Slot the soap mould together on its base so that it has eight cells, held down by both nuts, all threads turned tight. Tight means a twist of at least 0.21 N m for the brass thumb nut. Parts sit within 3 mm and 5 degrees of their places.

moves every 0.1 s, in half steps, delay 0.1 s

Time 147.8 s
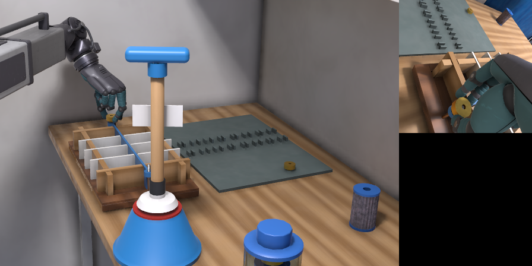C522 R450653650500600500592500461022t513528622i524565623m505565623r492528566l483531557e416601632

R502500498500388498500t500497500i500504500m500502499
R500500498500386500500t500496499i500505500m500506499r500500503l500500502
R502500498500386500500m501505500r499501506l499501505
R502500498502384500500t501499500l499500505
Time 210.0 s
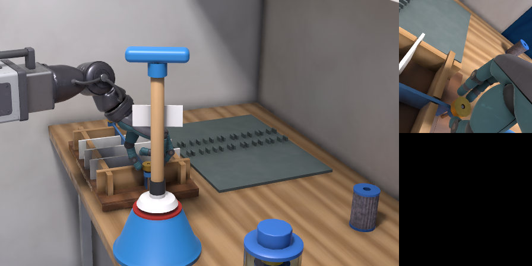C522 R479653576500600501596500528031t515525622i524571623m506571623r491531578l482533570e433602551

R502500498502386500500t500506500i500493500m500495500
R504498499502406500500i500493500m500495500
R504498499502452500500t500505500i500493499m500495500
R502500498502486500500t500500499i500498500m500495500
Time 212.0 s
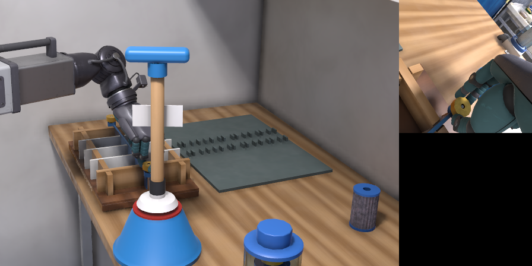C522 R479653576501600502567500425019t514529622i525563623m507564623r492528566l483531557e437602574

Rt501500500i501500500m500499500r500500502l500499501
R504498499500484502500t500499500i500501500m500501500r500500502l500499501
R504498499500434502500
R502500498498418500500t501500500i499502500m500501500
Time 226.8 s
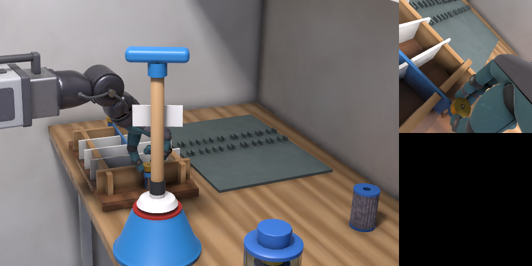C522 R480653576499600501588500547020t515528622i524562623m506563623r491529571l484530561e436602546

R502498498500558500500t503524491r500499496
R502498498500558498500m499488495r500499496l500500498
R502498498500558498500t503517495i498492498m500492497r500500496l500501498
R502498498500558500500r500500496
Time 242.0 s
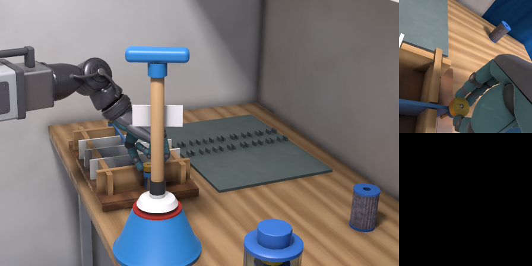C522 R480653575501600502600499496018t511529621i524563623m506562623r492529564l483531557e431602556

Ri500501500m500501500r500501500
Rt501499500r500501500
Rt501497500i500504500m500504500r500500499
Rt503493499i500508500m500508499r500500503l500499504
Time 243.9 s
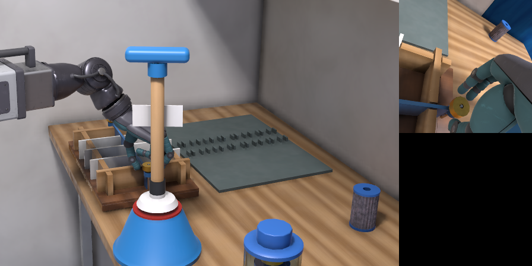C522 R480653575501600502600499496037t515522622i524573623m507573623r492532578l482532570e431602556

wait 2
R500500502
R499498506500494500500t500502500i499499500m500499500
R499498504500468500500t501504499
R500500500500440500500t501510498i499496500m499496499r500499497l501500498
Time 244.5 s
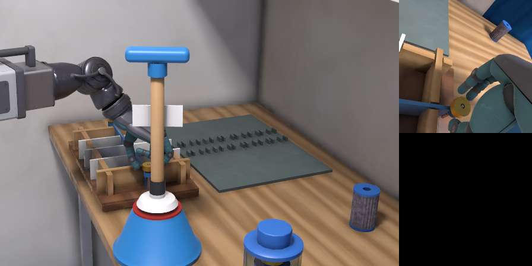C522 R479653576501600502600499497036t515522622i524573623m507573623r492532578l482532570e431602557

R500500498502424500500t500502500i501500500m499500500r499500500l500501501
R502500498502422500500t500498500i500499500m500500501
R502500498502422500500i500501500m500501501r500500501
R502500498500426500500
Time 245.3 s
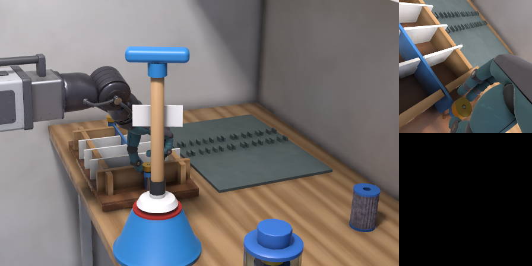C522 R479653576500600502569499572033t515524622i523572623m506572623r492531578l482532570e441602541

hold
R502500498
R503500496
R503500494500500502500
Rt500503500i500497500m500496499
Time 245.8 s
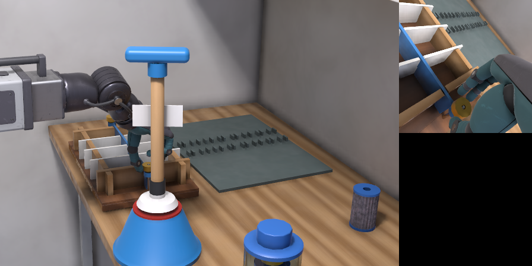C522 R479653576499600502569499572033t515524622i523572623m506572623r492531578l482532570e441602540

Rt500504500i500496500m500494499
R502500498i500495500m500494500
Rt500503500i500495500m500496500
Rt500503500i500495500m500496500
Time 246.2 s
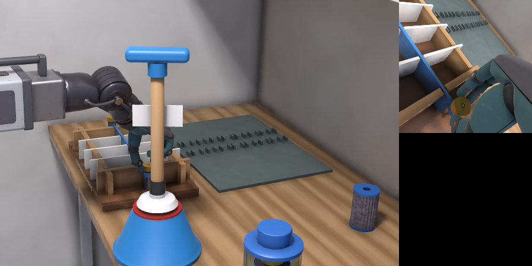C522 R479653575499600502569499572024t515527622i523567623m506566623r492531578l482532570e441602540

Rt500500501i500495500m501500500
Rt500505499i500497499m500497499
Rt502517494i499491498m500491497r500499496l501499497
Rt503529488i498486496m499485494l501499496
Rt504531486i498484495m499484493r500499496l502499496
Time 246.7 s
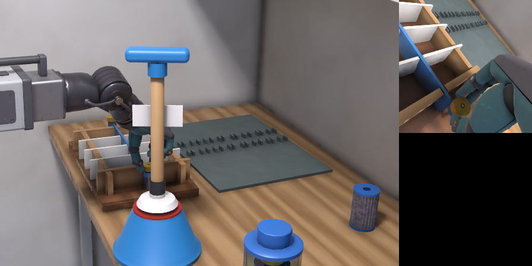C522 R480653576499600502569499572021t515529622i524565623m506565623r492531578l482532570e441602540

R502500498500502500500t504531486i497482495m499483493r500499496l502500496
Rr500499496l502500496
R502500500500526500500t504528488i497484496m499485494r500499496l501499496
R502500498500566500500t506531486i497482495m499484493r500499496l501499496
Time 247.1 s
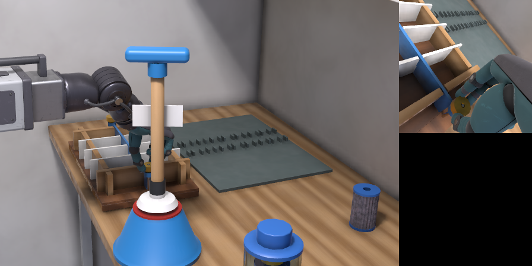C522 R480653575499600502570499571019t514530621i524564623m506563623r492530573l483531564e441602540

R502500498500598500500t507531485i497483495r500499496l500499496
R503500496500614500500i497484495m500483492r500499496
R505498495500598498500i498486496m500480491r500499496l500500498
R505498493498556498500t511530486r500500496l500501498
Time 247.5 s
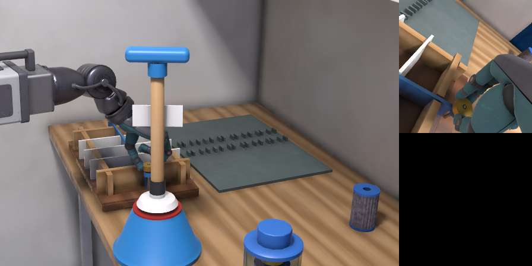C522 R479653576499600503598500520017t510531621i524561623m506566623r492529569l484530559e432602551

hold
R505498493498504500500t516530486m497479490r500500497
R502500498500500500500
Rt518531485r500500497
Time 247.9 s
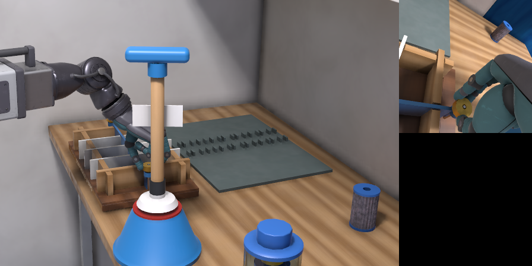C522 R479653576501600503600499496016t507531621i526559622m506565623r492528565l483531557e431602557

hold
hold
Rt519531484i495487495m500481491
Rt515526488i496489496m501485493
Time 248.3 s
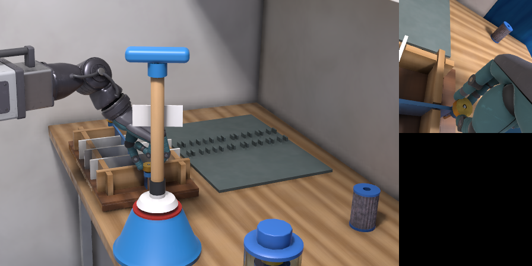C522 R479653576501600503600499497015t508531621i526559622m505564623r492528564l483531557e431602557

Rt506510497i498496499m501494498r500500499
Rt498500500i501499500m501500500r500500501
Rt499500500i501500500m499500500r500500501
R503500496t499500500m499500500r500500499
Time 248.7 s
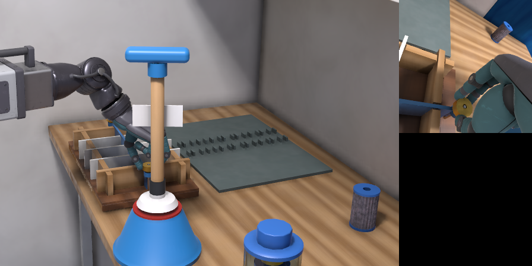C522 R479653576501600503600499497018t509530621i526561622m505566623r492528564l483531557e431602557

Rt500500499i499501500m500501499r500500499
Rt500498499i499502500m500503499
Rt502495500i499507501m500506500r500500503l500500502
Rt505492500i500512500m501509500r499501506l500499506
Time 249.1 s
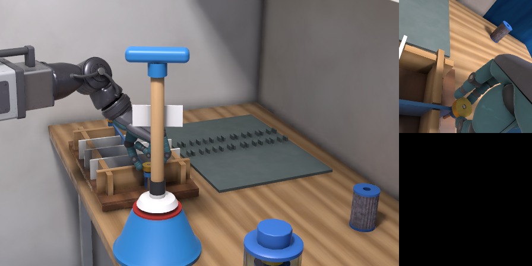C522 R479653576501600503600499496022t508528621i526563623m505567623r493528565l483531557e431602557

Rt506494501i498512500r499500506l499501507
Rt505497501i498506500m501504500r499502509l500500507
Ri498501500m501500500l500501507
Ri499498500m501498500r500502505l500501506
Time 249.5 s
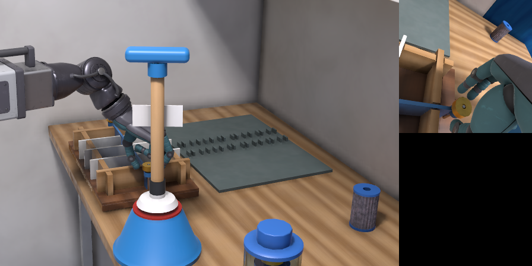C522 R479653576501600503600499496039t514521622i524575623m505576623r492529574l482531564e431602557

Rl500501505
Ri500499500r500501501
Rm500499500l500501502
hold
Rt501501500i500499500m500499500
Rt501504500i500497500m500498500
R502498498t501499500i500501500m500501500
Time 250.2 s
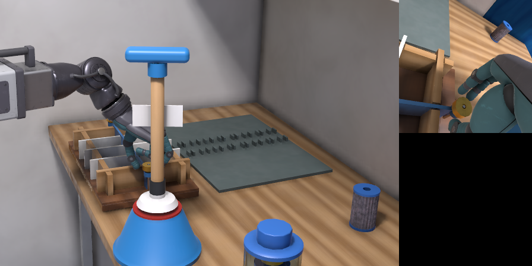C522 R479653576501600503600499496036t514522622i524573623m506573623r492531578l482532570e431602557

R502484500500498500500
R499468504500494500500
R491468523500482500500t500499500
R484476542500470500500
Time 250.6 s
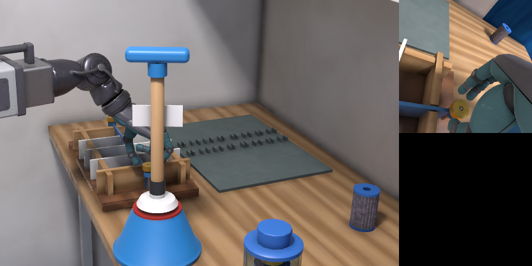C522 R479650577501600503600499498038t515521622i524574623m506574623r492531578l482532570e431600557

R481486552500462500500
R481492552500460500500
R481496548500460500500
R482498546500460500500
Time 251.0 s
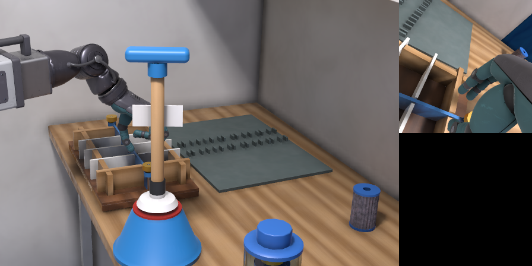C522 R475646587501600502597499523038t515521622i524574623m506574623r492531578l482532570e429597559

R482500542502460502500
R484500542502460502500
R484500540500460500500
R484500540500458500500
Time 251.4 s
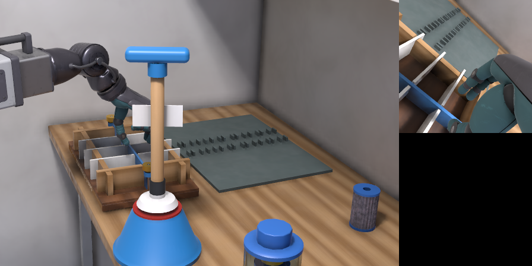C522 R471646596500600502587499549038t515521622i524574623m506574623r492531578l482532570e430596562

R487500539502460500500
R487500537502460500500
R487500537500460500500
R487500537500460502500
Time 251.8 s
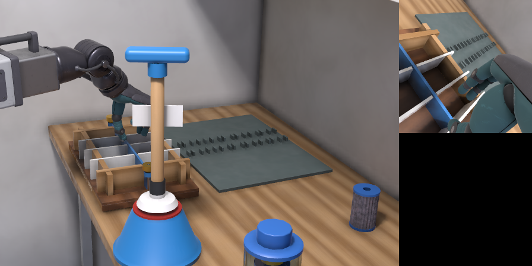C522 R468646605500600502569499572038t515521622i524574623m506574623r492531578l482532570e432596564

R487500537500460502500
R487500535500458500500
R487500535502458500500
R485500536500460502500
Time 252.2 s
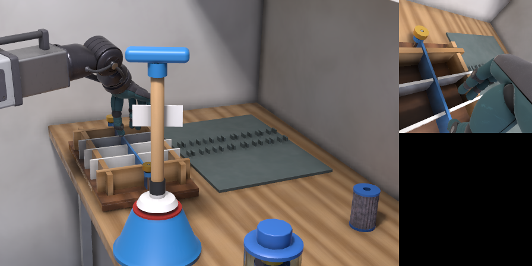C522 R465646613500600501545499589038t515521622i524574623m506574623r492531578l482532570e436596569

R485500536500460502500
R487500537500460500500
R487500537500460500500
R485500538500460500500
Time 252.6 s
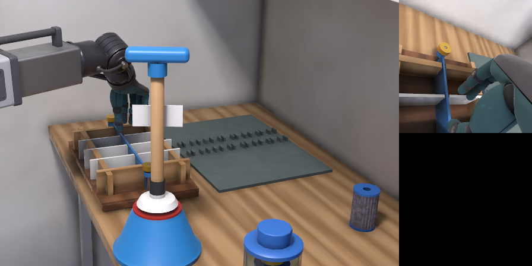C522 R461646620500600500517500598038t515521622i524574623m506574623r492531578l482532570e441596575

R484500540500460500500
R484500540500460502500
R484498540500460502500
R484500542500460500500
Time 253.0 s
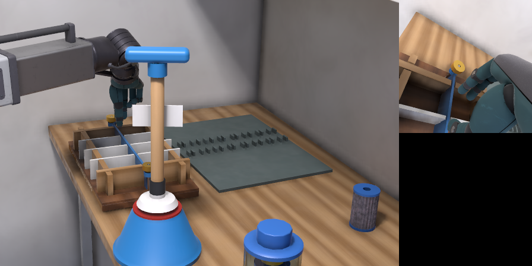C522 R458646629500600500488500599038t515521622i524574623m506574623r492531578l482532570e446596585

R484500546500460500500
R481500548500460502500
R481502550500462502500
R481504550500464500500
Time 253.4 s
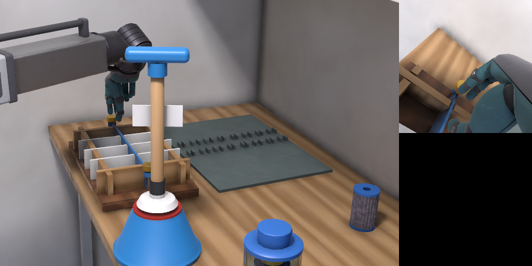C522 R454646639500600500460500592038t515521622i524574623m506574623r492531578l482532570e451596597

R484506542500470500500
R488508531500478500500
R494506517500488500500
hold
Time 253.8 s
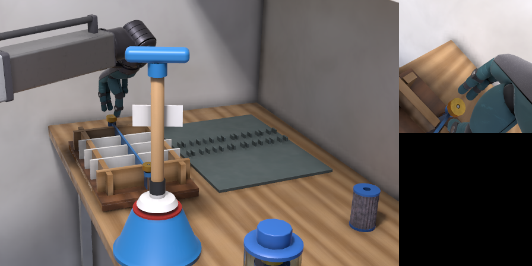C522 R450648648500600499440501580038t515521622i524574623m506574623r492531578l482532570e452597610

R502500498
hold
Rt500501500i500499500m500499500
R502508500502500502500
R502516502
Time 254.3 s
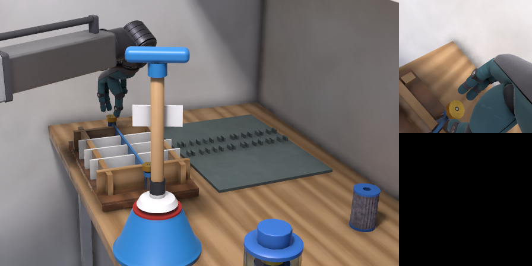C522 R450648649500600499440501580038t515521622i524574623m506574623r492531578l482532570e452597610

R504522503
R502522500t500501500i500497500m500499500
R502516498t500505500i500494500m500495500
R502504498502502500500i500493500
